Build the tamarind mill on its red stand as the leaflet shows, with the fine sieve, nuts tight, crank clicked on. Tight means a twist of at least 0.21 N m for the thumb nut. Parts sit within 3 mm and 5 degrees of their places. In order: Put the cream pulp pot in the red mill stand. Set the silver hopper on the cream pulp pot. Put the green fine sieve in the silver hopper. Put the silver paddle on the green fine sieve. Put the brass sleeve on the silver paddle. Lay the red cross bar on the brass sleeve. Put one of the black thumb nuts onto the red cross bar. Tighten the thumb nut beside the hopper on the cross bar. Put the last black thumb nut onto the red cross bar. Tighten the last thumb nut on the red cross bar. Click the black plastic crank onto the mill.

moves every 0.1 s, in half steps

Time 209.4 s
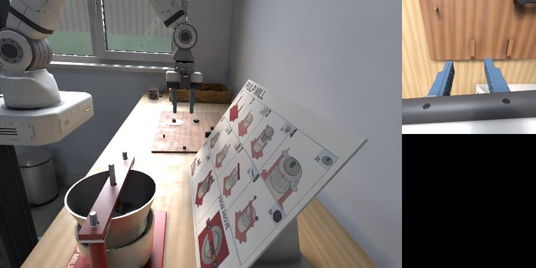C521 R491556436500600500599500516044e428428433

R519532607
R519532607502498499503
R518532608502498499500
R519532607
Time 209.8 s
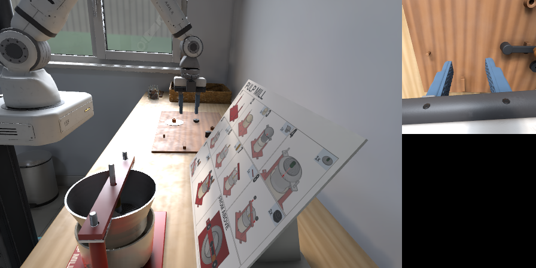C521 R495564462500600499598500518047e434434445

R519532607502498499500
R519530607502496499500
R519530607
R520528609
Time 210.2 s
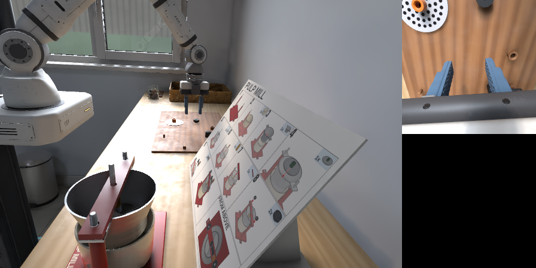C521 R499570482500600499598500520047e440442458

R518526608501498502500
R516520597
R513516576502498499500
R509508546
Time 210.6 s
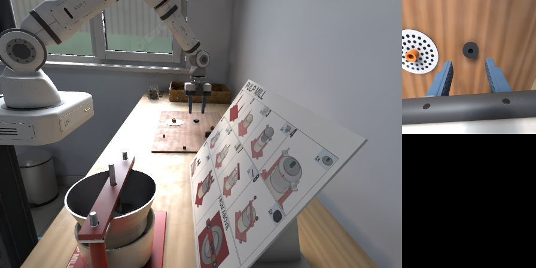C521 R502575503500600500598500521047e443451469

R504502519
R500500504
hold
hold
R502514499
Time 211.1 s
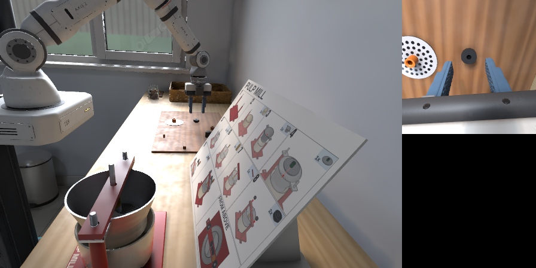C521 R503575505500600500598500521047e443452470

R502530499500500500497
R500538500
R500536500
R498532501500498500496
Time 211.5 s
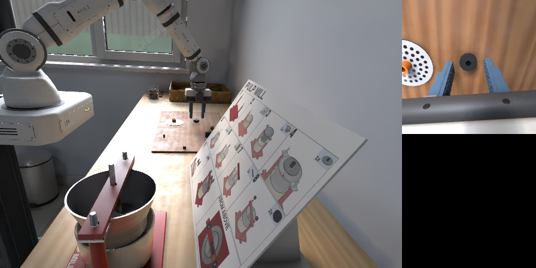C521 R503582504500600500598500521044e445457472

R500526500
R500516500500500500500
hold
hold
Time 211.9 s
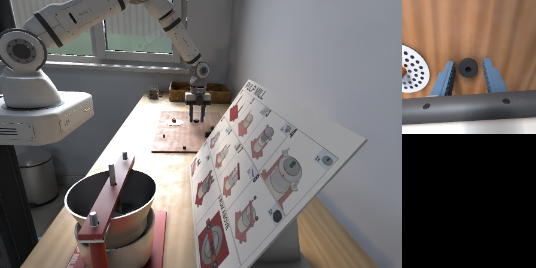C521 R503586504500600500598500521040e447459472

R500498500500500500460
hold
hold
hold
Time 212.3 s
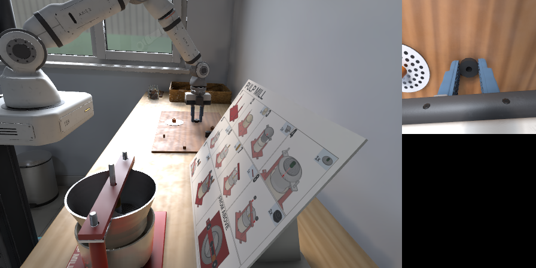C521 R503586504500600500598500521026e447459472

R500496500
R500476500
R499456498
R497446499
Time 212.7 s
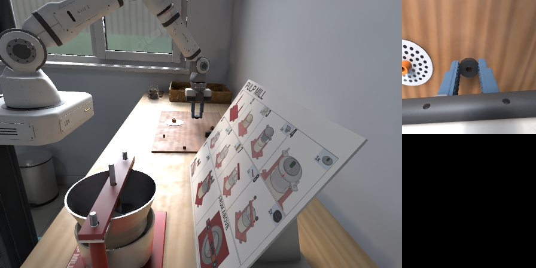C521 R503580504500600500598500521026e445456471

R497452499
R500470500
R500488500
hold
hold
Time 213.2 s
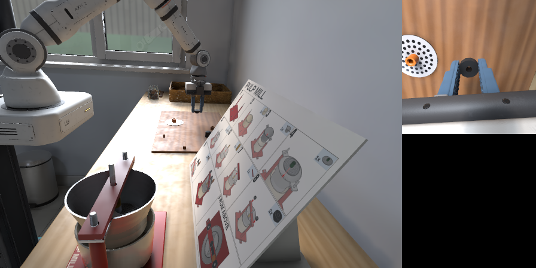C521 R503574504500600500598500521026e443452470

R497490476
R497476448
R497464420500498500500
R498458403
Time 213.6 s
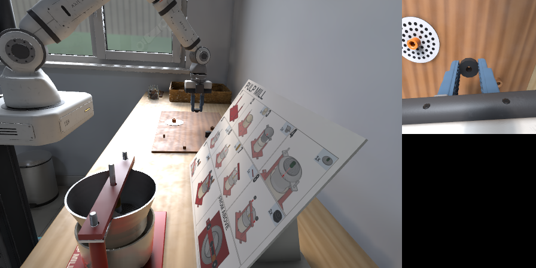C521 R502570495500600500598500522026e441447464

R502458394500498500500
R507458394500498500500
R511460393
R517462395498498501500
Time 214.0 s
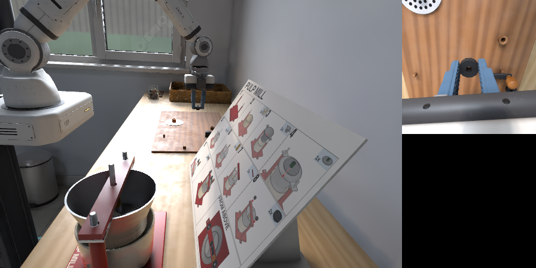C521 R503562476500600501597500523026e438439451

R521466394
R523468393
R525468392500498500500
R527470393
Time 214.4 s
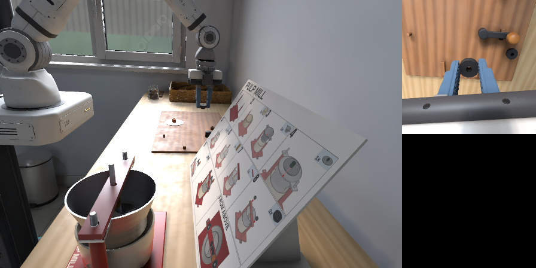C521 R508554450500600501597500524026e437436439

R525472392499498498500
R525472392497498499500
R517472392
R512472391500498500500
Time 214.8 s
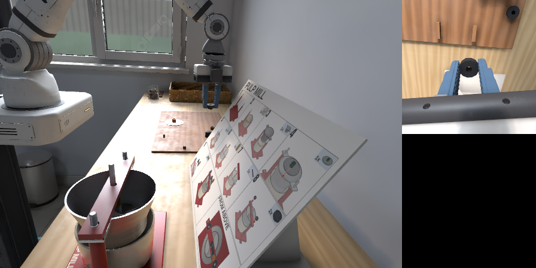C521 R513548427500600500597500526026e437435429

R504472389
R497470390499498498500
R490472392497498499500
R484472391498498501500
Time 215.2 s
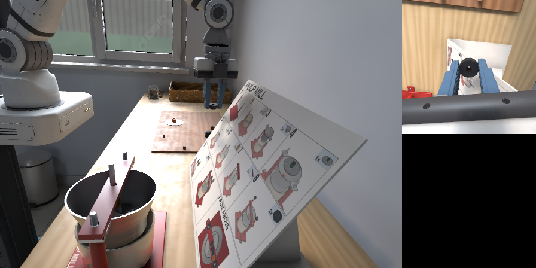C521 R513543404500600500596500527026e435434419

R477474390
R473474393500498500500
R469476393
R467478394497498499500
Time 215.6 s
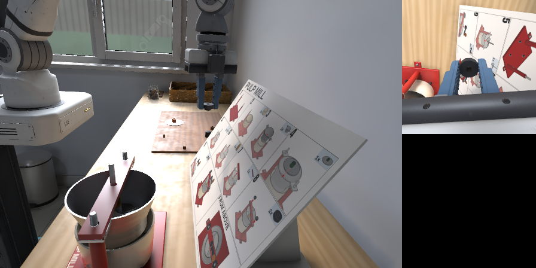C521 R508538384500600500596500528026e431433409

R463480394498498501500
R459482396500498500500
R457484396500498500500
R455488397
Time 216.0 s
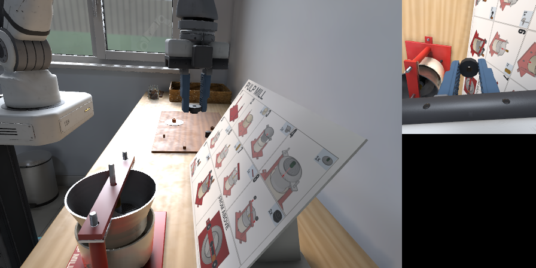C521 R499533359500600500595500530026e426433400

R453492398498498501500
R450494397
R450500397500498500500
R449506398500498500500
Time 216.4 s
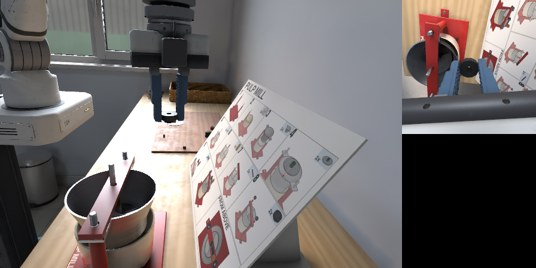C521 R489532337500600500595500531026e423434390

R450514400498498501500
R451518401497498499500
R450528404
R453534409500498500500
